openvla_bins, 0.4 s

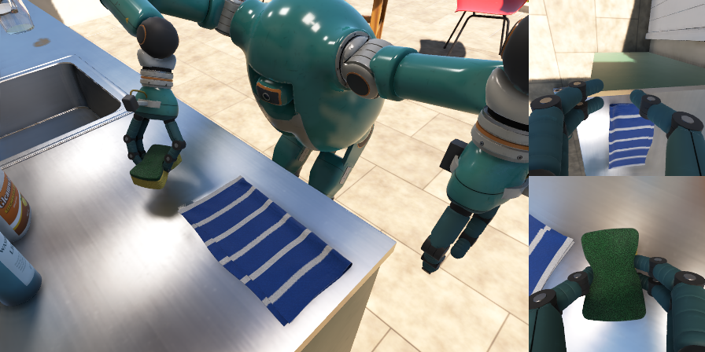R -222 -29 680, -11 96 24, -95 -18 25, 37, tips 0 -29 145, 12 24 146, -12 25 146. L 211 89 401, -7 80 60, -75 35 -56, 30, tips 0 24 146, 12 -23 147, -12 -23 146. Camera 497, -4 -73 -69

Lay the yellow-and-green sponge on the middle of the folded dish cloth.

134 127 120 128 128 128 55 128 124 129 128 131 129 128 130 129 128 128 128 128 128 128 61 128 128 128 128 128 128 128 128 128
